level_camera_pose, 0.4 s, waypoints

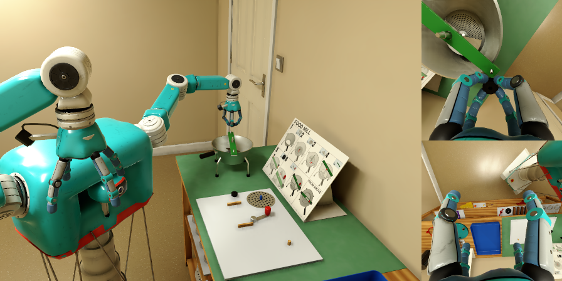R -223 333 516, 0 100 0, 58 0 81, 126, tips 0 -73 123, 72 0 123, 0 72 123, -72 0 123. L 105 632 1566, 0 100 0, -100 0 3, 20, tips 0 14 123, 17 0 122, 0 -20 123, -16 0 123. Base. Camera 830, 0 42 91, 100 0 0
R444583379500600500558500581126t500500500i500500500m500500500r500500500 L526658641500600500400500503020t500500500i500500500m500500500r500500500 B500500500

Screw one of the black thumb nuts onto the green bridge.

R444583379500600500558500582126 L525659641500600501400500504006t501485491i480498490m503525485r525498485
